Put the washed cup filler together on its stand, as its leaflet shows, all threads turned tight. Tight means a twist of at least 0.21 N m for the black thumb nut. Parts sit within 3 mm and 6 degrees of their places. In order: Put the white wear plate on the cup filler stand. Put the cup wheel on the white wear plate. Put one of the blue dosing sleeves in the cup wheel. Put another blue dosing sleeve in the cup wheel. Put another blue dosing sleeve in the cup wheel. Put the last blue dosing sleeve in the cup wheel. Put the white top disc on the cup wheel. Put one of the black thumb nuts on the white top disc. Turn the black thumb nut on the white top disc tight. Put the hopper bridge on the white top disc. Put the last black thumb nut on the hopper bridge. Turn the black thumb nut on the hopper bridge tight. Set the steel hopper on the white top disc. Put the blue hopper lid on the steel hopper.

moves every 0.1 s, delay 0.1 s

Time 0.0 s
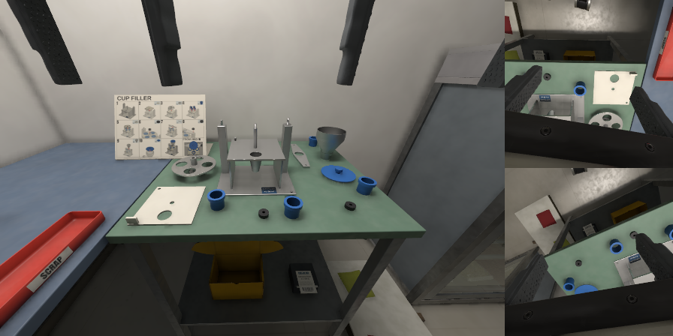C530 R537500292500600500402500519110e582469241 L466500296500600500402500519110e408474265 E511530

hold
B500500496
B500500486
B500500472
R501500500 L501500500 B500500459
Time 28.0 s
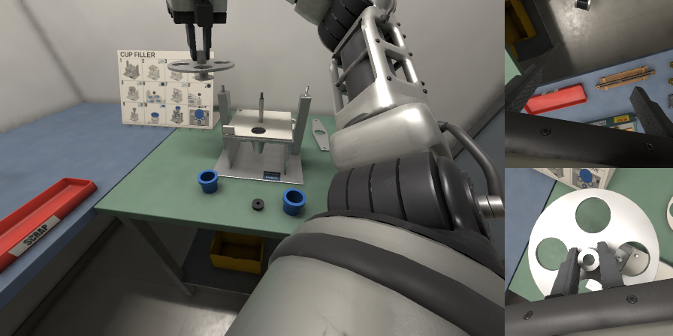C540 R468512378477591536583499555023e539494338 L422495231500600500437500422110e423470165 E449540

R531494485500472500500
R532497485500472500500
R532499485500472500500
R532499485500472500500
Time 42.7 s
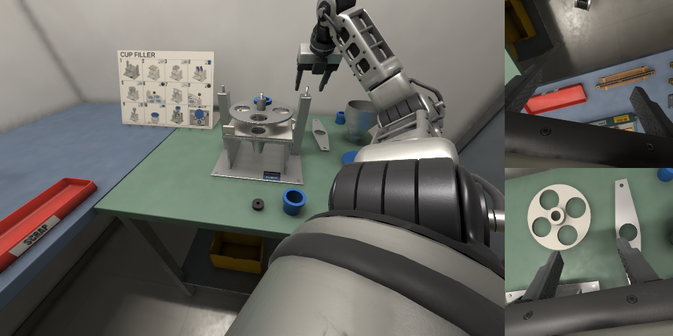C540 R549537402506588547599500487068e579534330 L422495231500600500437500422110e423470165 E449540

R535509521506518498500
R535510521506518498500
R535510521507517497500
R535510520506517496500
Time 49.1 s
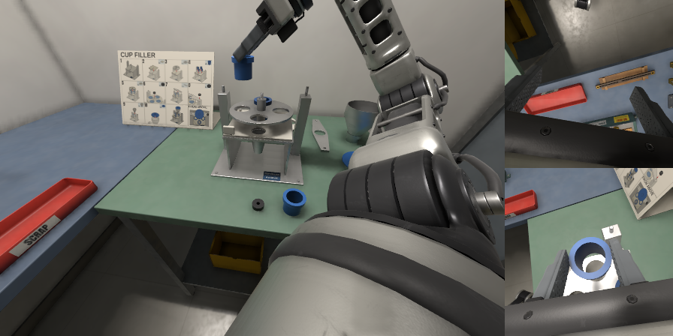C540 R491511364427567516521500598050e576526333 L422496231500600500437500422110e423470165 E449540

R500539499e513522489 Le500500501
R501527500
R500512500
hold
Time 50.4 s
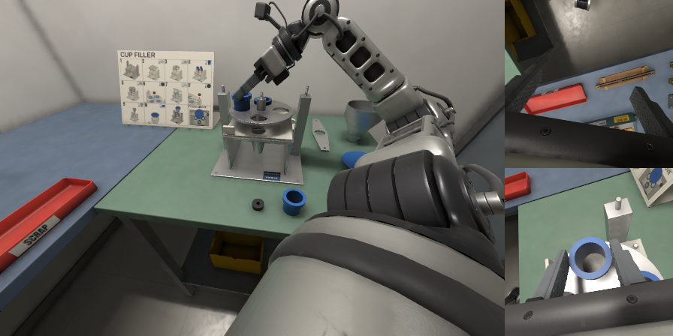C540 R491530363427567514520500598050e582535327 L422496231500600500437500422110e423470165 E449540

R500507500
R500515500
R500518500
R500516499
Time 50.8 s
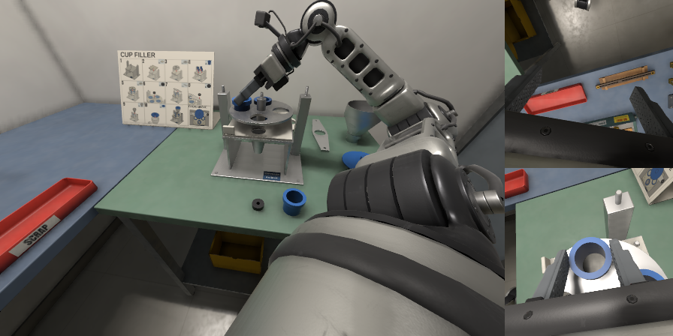C540 R491534363427567514520500598050e583536326 L422495231500600500437500422110e423470165 E449540

R500509499
R500503500
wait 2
R500502500499500500511
hold
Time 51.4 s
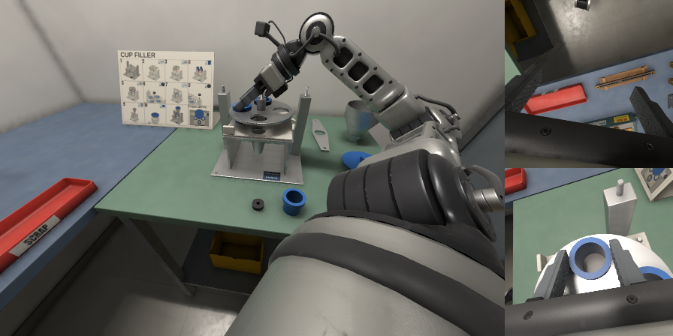C540 R491537363427567514520500598050e585538325 L422496231500600500437500422110e423470165 E449540

hold
hold
hold
hold
R500491500
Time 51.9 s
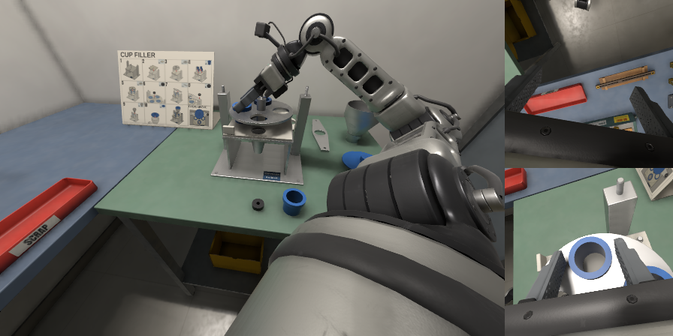C540 R491537363427567514520501598061e585538325 L422495231500600500437500422110e423470165 E449540

R500480500
R499469500
R500463500
R500461501
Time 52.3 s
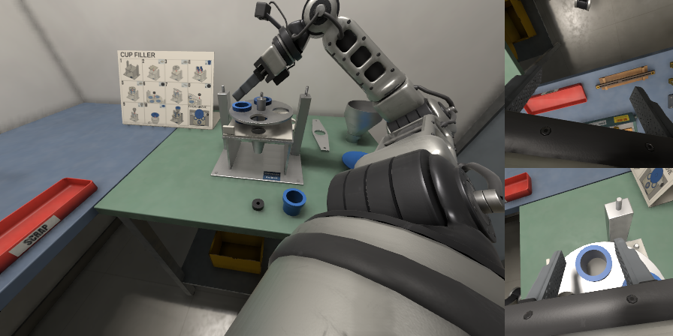C540 R491528363427567514520501598061e583535327 L422495231500600500437500422110e423470165 E449540

R500462500
R500469500
R500478500
R500489500
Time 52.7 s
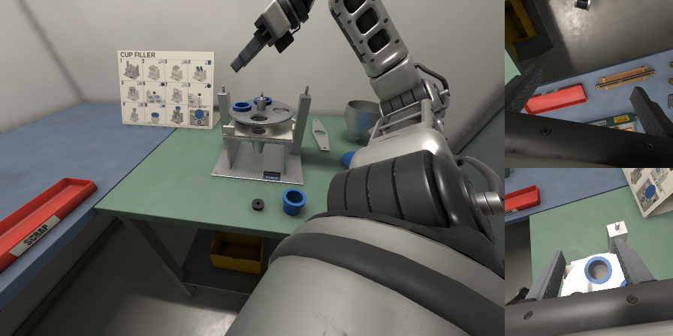C540 R491513363427567514520501598061e577528332 L422496231500600500437500422110e423470165 E449540

hold
hold
R499500501 B500500499
B500500492
R500500500 B500500480
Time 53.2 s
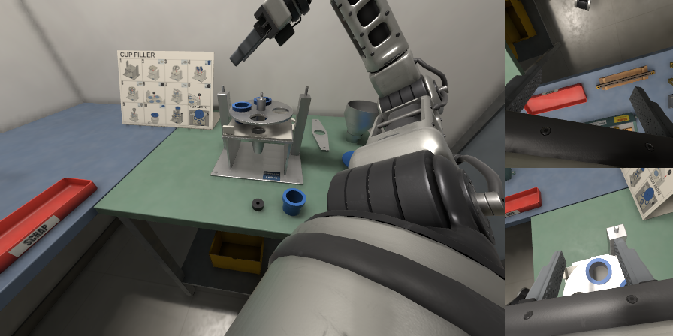C540 R491511363427567514520501598061e576526333 L422496231500600500437500422110e423470165 E449540

B500500465
R502500500 B500500451
L500500501 B500500440
B500500433
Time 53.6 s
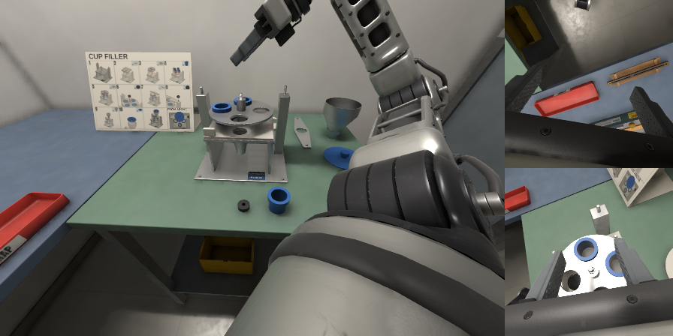C540 R491511363427567514520501598061e574526334 L422496231500600500437500422110e424470163 E449540

R501500500 B500500428
B500500426
B500500428
B500500434
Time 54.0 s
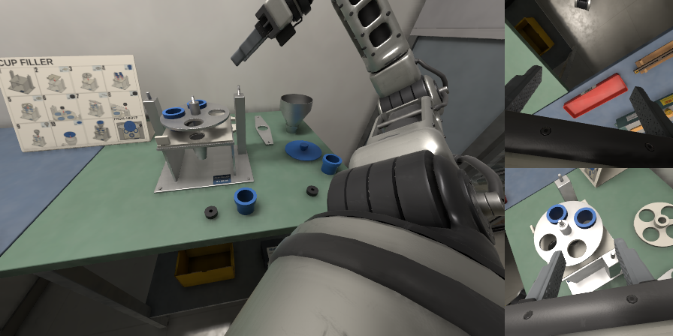C540 R491511363427567514520501598061e573526334 L422496231500600500437500422110e424470163 E449540

B500500442
B500500452
R499500500 B500500465
B500500479
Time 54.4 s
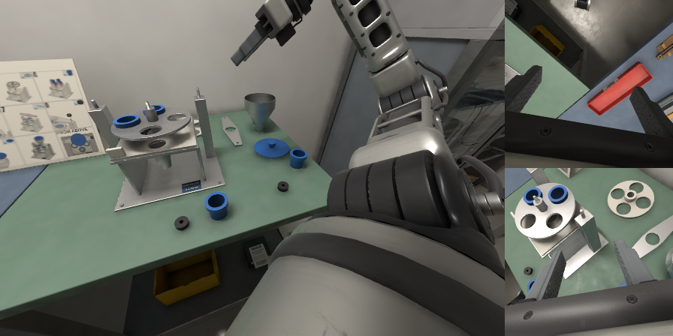C540 R491511363427567514520501598061e575526333 L422495231500600500437500422110e423470164 E449540

R498500500
L500500499
hold
hold
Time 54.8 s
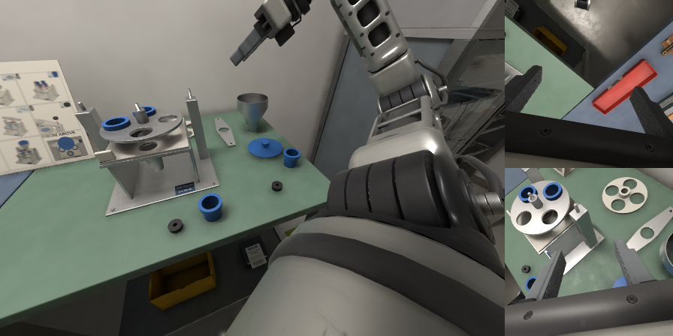C540 R491511363427567514520501598061e576526333 L422496231500600500437500422110e423470165 E449540

hold
E501500
E514500
E541500
E573500
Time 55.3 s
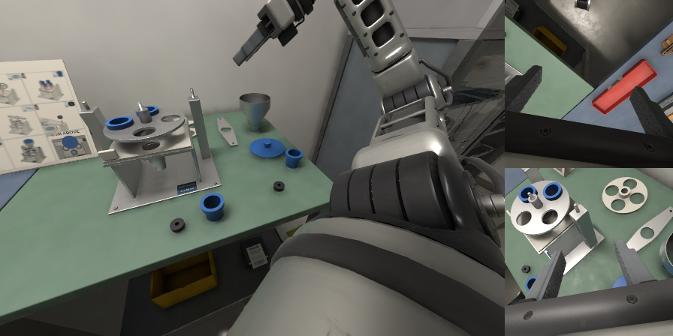C540 R495511363427567516522501597061e579526331 L422495233500600500435500424110e421470167 E450540

E595500
E598500
E579500
hold
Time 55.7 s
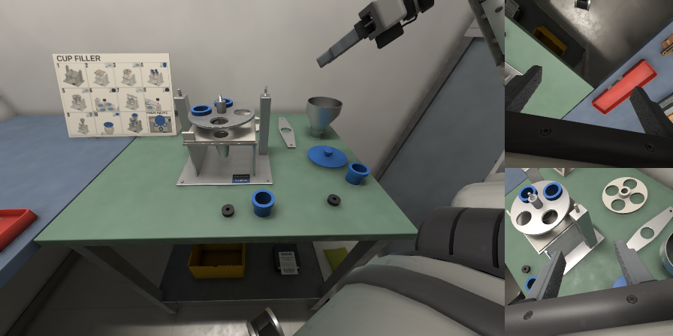C540 R544511355438567541556501583061e611526294 L429495261500600500412500453110e404470200 E472540

hold
hold
hold
hold
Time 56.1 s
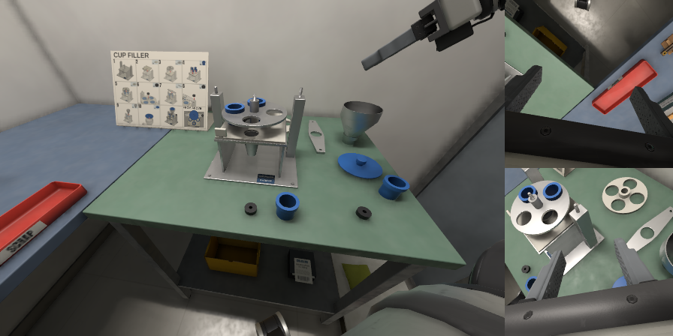C540 R559511349443567548566501575061e618526281 L434495269500600500407500463110e401470211 E478540

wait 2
R506510495499501498507
R512521489497503496500
R519531484495504495500
R522538481494505494500
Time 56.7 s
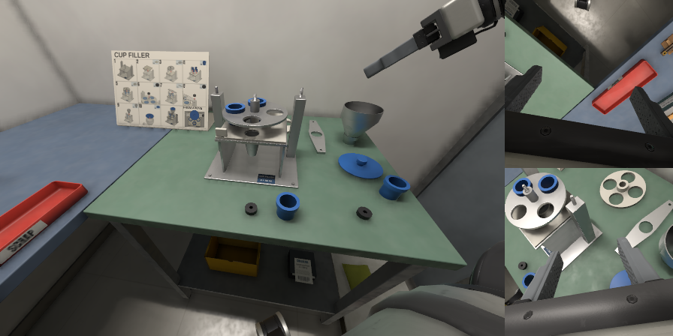C540 R561515347446569548567500574068e619529278 L434495269500600500407500463110e401470211 E478540

R525542479493505493500
R525542479493505493500
R525542478493505493500e503523474
R525542478492505493500e501523475
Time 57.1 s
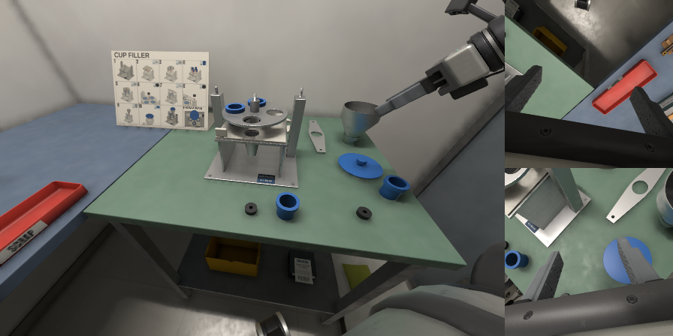C540 R571533339457578545572501569068e622538267 L434495269500600500407500463110e401470211 E478540

R524542478492505493500
R524542478493505493500
R524542479493505494500
R521539482493504495500e497515472
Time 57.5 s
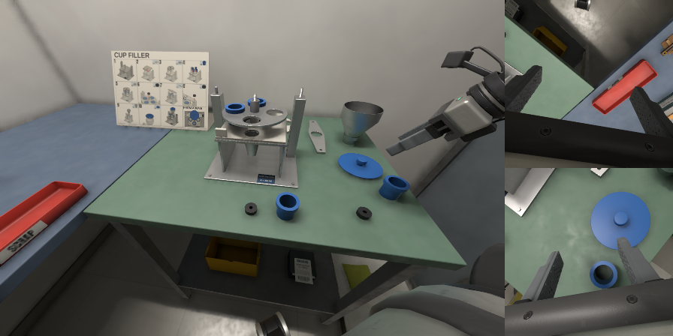C540 R582551329468586539578500563068e622547255 L434496269500600500407500463110e401470211 E478540

R514533487495503496500e496512480
R508525493e497507484
R503514497499500499500e498503492
hold
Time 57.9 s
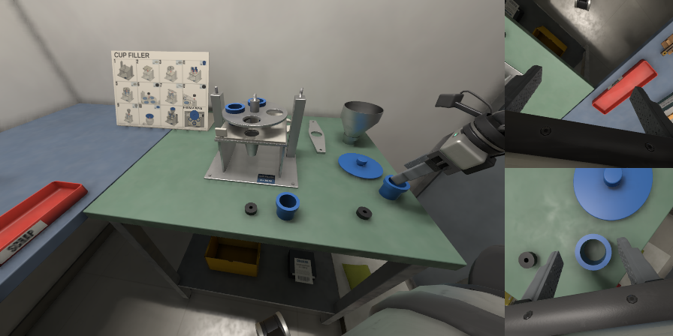C540 R588565323475590534580500560068e621552245 L434495269500600500407500463110e401470211 E478540

hold
hold
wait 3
R500500501
hold
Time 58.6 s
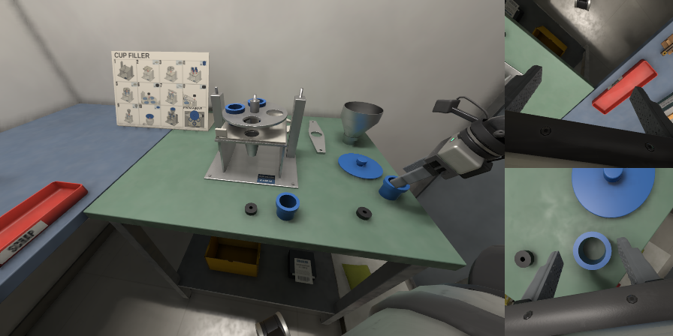C540 R588566323475591534580500560068e620552245 L434496269500600500407500463110e401470211 E478540

hold
hold
R500505501
R500510502500501500500
